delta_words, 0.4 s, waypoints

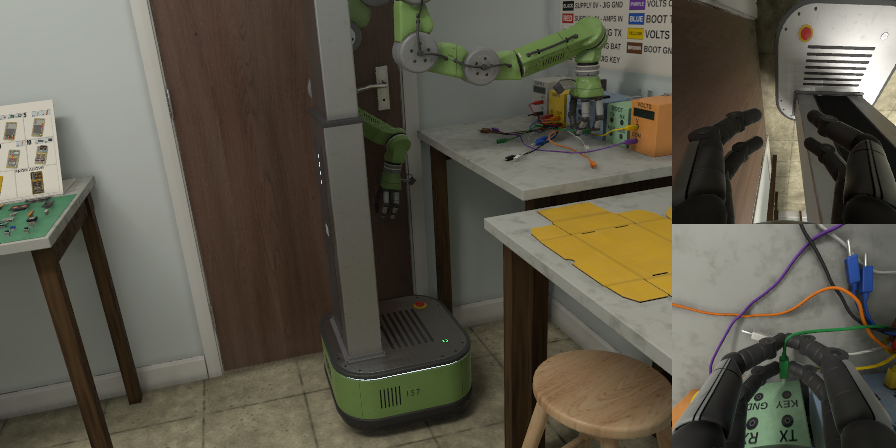R 649 405 1639, -1 100 0, -11 0 99, 0, tips 19 -3 146, 18 6 146, -18 10 146, -18 -11 145. L 96 705 1959, -24 97 -5, 19 0 -98, 50, tips 18 33 146, 18 -33 146, -18 -33 146, -18 33 146. Base. Camera 1305, -4 35 94, 99 10 0

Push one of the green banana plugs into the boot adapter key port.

R right 18 down 2 ccw 4 tipright 1t500527481i500460470m500461473r500538474 L right 0 tipaway 0 open 1t500500500i500500501m500500501r500500501 B500500500
